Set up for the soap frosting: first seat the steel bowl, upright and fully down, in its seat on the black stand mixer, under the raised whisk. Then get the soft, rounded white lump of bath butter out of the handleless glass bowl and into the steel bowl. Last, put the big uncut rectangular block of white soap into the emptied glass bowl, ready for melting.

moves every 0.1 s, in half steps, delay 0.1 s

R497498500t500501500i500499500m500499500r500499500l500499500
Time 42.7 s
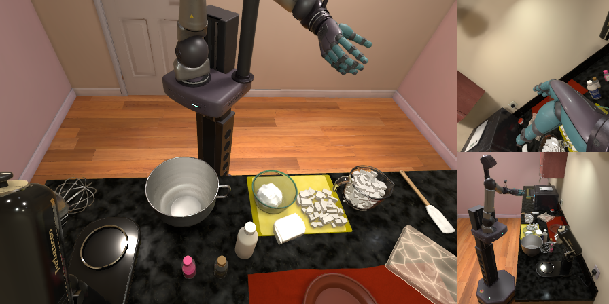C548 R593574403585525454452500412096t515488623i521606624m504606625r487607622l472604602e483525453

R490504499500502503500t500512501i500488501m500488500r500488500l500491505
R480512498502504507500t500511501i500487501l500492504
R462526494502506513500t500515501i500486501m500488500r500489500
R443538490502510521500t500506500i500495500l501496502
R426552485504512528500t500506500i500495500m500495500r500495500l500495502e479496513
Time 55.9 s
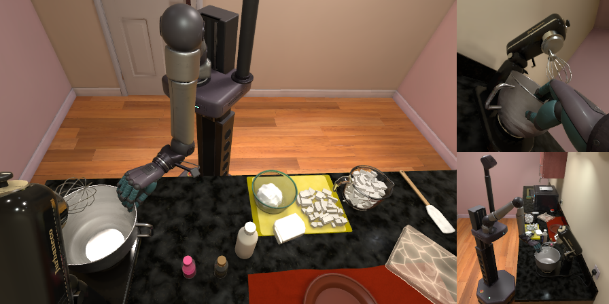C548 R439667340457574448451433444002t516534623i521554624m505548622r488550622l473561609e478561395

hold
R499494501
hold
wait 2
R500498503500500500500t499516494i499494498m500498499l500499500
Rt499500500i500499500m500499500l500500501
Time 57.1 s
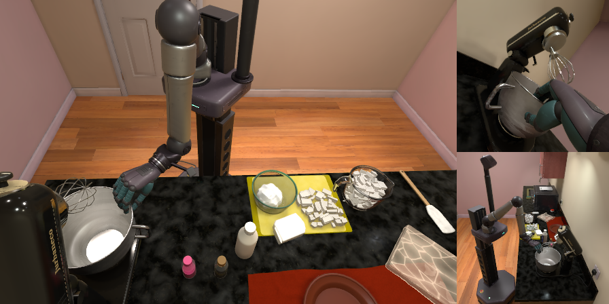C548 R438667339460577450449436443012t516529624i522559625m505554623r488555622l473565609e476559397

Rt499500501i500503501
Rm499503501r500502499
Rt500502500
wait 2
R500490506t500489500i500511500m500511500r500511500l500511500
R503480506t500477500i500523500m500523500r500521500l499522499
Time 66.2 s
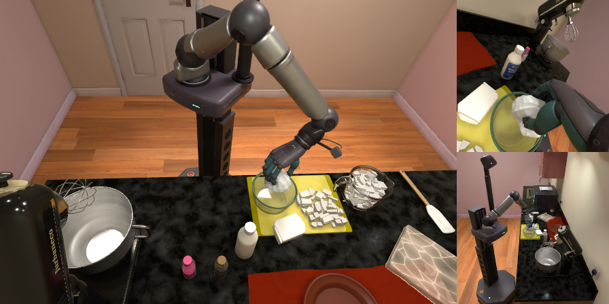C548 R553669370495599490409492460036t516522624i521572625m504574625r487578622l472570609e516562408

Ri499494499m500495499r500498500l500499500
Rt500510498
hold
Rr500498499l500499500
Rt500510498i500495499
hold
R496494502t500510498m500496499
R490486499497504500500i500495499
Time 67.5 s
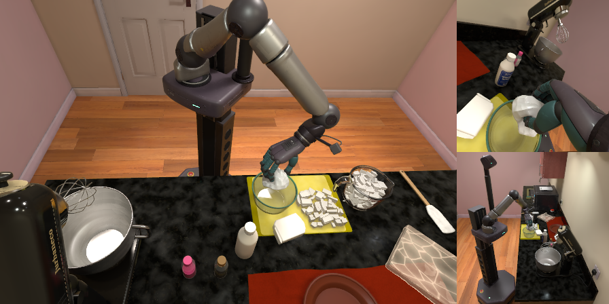C548 R549662368493598484406488469031t516525624i521570625m504571625r487576621l472568609e514559409

R444410475472538504500i500495499
R438414472470540505500t500510498e484468523
R433422469472540506500i500495499e486474520
R430430467472540506500
R424440464470540505500i500495499m501496499l500499500
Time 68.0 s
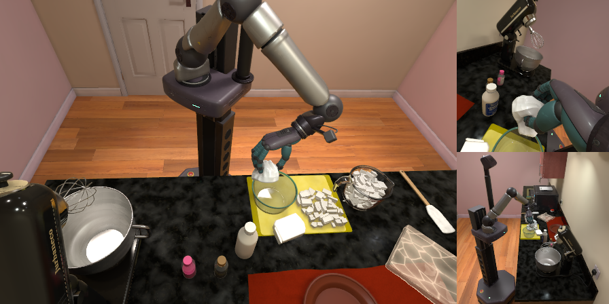C548 R537646361483593469402482498030t515526624i521569625m504571625r487576621l472568609e510552414

R418448459470542505500
R412458456470542505500i500495499
R409468453470542505500i500495499
R407476453470540505500
R404484450470540505500
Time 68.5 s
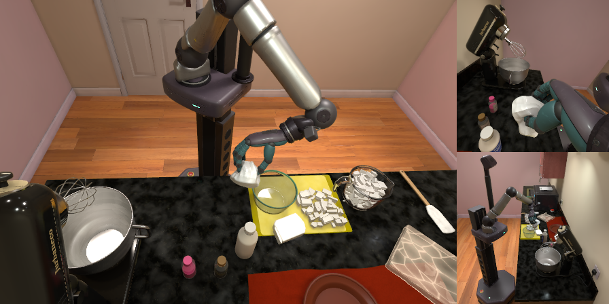C548 R520636352469585457407481530028t515526624i521568625m504570625r487576621l472567609e506549414

R401488451469540507500
R399492449469542507500t501509498
R399494449469542507500i500495499
R401494448470540505500l500499500
R398494448470540505500
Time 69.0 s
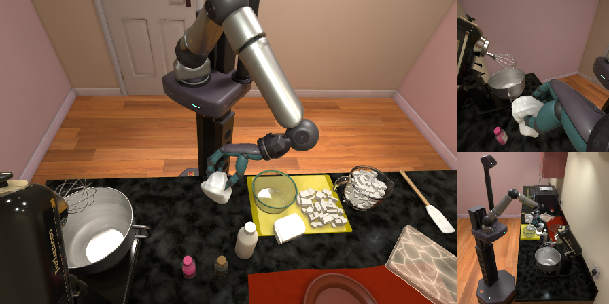C548 R499634340453574452420487559028t514526624i521568625m504570625r487576621l472567609e502552409

R399494449470540505500m500496499e485532464
R397494449470540505500t502509498e483536462
R398496451470540505500e482540461
R397498452470540505500e476544458
R394500455470540505500
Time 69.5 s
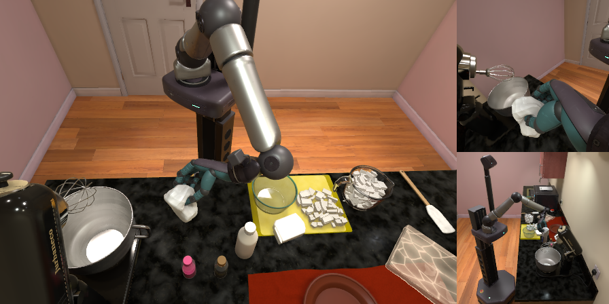C548 R478633329437562454441499580026t514527624i521567625m504569625r487576621l472566609e498558402

R394502458470540505500
R394504461472538506500
R396506465475536506500
R397510472478532506500
R402518479483526506500
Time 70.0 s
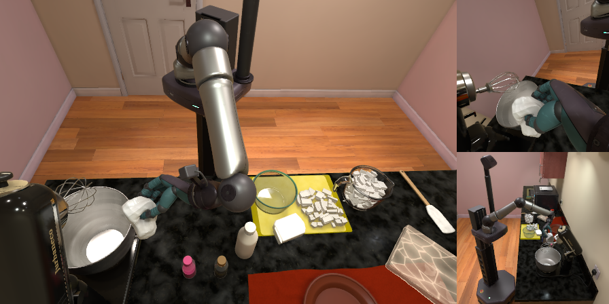C548 R456634320423551462464514592026t514528624i521567625m504569625r487576621l472566609e491568393

R408524484489518506500
R413534490499510504500t501508498
R421542497507504501500
R428550501515498495500
R436552503522492491500
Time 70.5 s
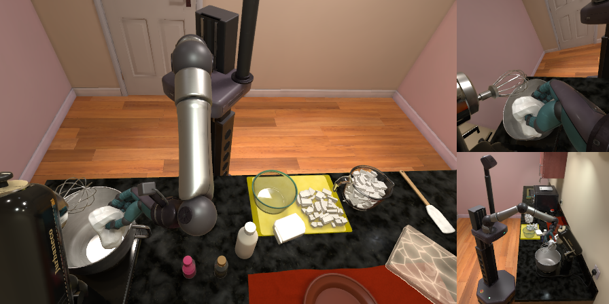C548 R438641317418548469474516595025t514528623i521567625m504569625r487576621l472566609e483578387

R445554503528486485500
R453552503529480481500e473518491
R460550501530476476500e474510495
R466546501530472476500
R469544501530470476500
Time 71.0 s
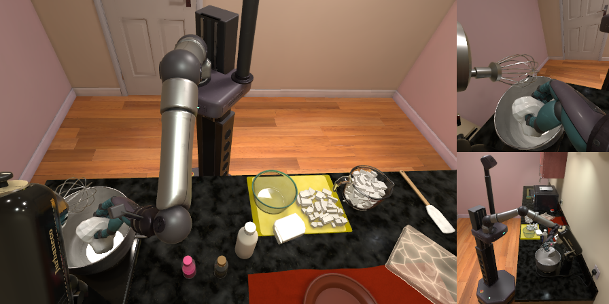C548 R428653317427563471464501593025t514528623i521567625m504569625r487576621l472566609e477582385

R472542501530466476500
R473540499528464477500i500496499
R475540501525464477500
R476538502525464477500l500499500
R476540505525464477500
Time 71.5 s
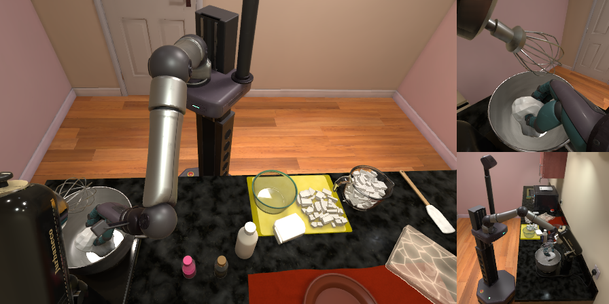C548 R423663316446579470442491581024t514528623i521567625m504569625r487576621l472566609e471580385

R478540506523462475500
R478540509522462477500
R479542511520462475500
R478544512520462475500
R481546512522462474500
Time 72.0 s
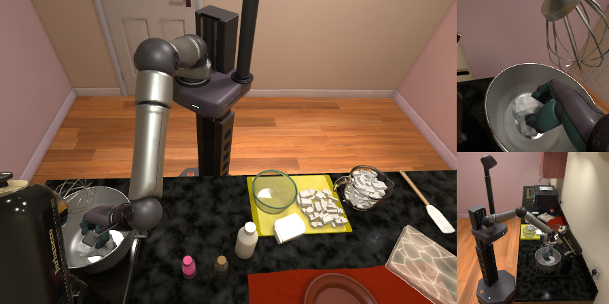C548 R419672317468591473422490562024t514529623i521567625m504568625r487576621l472565609e463578387

R481544512520464475500
R483540512519468477500
R485536510516472480500
R489528509512478484500
R492522506508484488500t501507499
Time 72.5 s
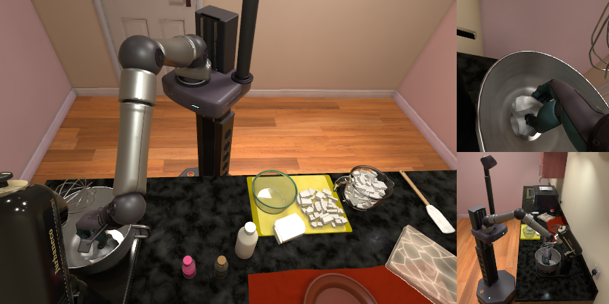C548 R416681319489598481409497541023t515529623i521567625m504568625r487576621l472565609e454577389

R495514506504490493500
R499508504m500497500e498506496
Ri500495500e503504497
Rt500507498
Rm500496499l500499500
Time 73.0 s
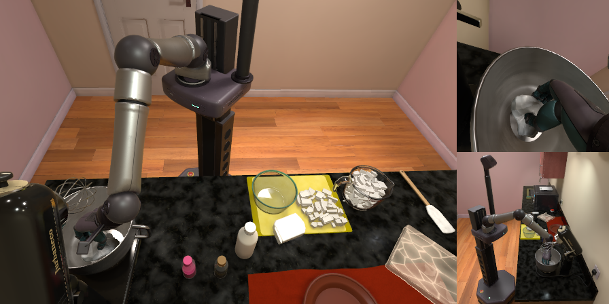C548 R415683319494598483406500535022t516530623i521567625m504568625r487576621l472565609e451578390

R500496503t500508498i500494498
hold
Rm500496499l500499500
Ri500495499
hold
R500496503
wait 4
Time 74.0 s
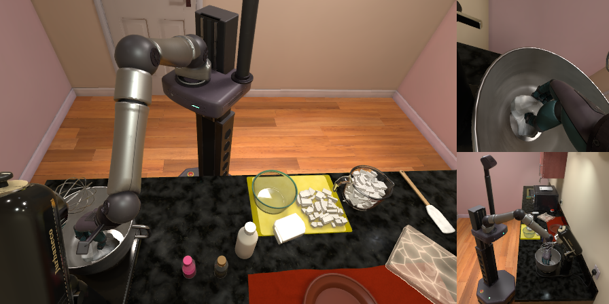C548 R416683319494598483406500535020t516530623i521565625m504567625r487576621l472563609e451578390

R499500504t499505499i500498500m500499500r500501501l500502501
Rt499493501i500508501m500508501r500505501l500510502
Rt499482501i500517500m500516500r500509501l499520501
Rt499479501i500518500m500516500r500509500l500521499
Rt499480500m500512500
Rt499487499
Rt500496500m500502500
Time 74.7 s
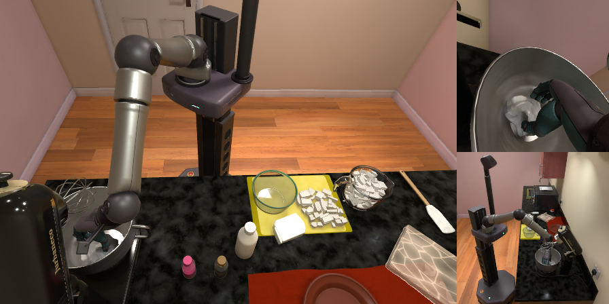C548 R415683319494598483406500535058t515510625i521584626m504583626r487585622l472586610e451578390

Rt500501500l500501500
hold
Rt500503500
hold
Rt500501500
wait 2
R503494503499504504500
R509488503497508509500
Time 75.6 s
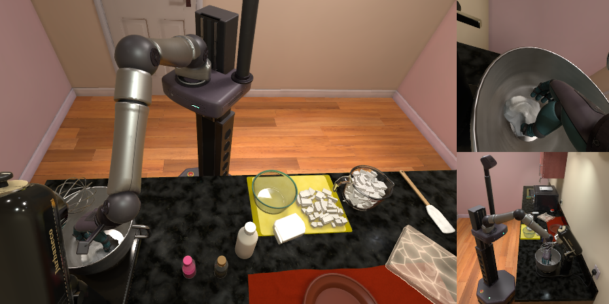C548 R415683319494598483406500535062t515508624i521585626m504585626r487586622l472588609e451578390

R514478502496512513500
R518468501493518519500
R521458501489526523500
R523452499485532524500
R521452498482536525500
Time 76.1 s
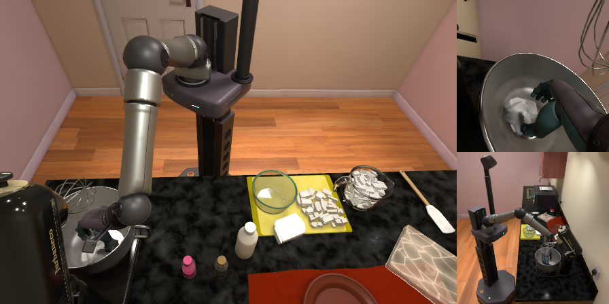C548 R418678319481596481412492546062t515508624i521585626m504585626r487586622l472588609e457577388

R518454498481538523500
R518458498479538522500
R518460498475540521500
R521458498474538519500
R524456498472538521500
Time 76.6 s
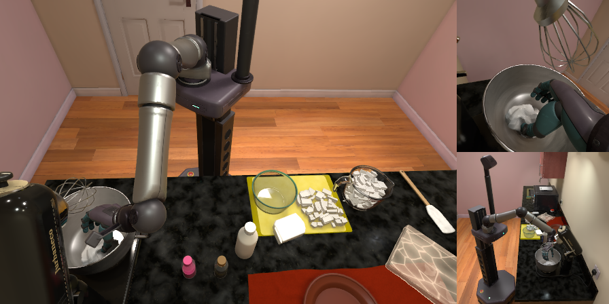C548 R421669318460588475429487569062t515508624i521585626m504585626r487586622l472588609e465579386

R530452498472536521500
R534446496472532521500
R544440497472526521500
R552434500475520518500e548486504
R561430505481512518500
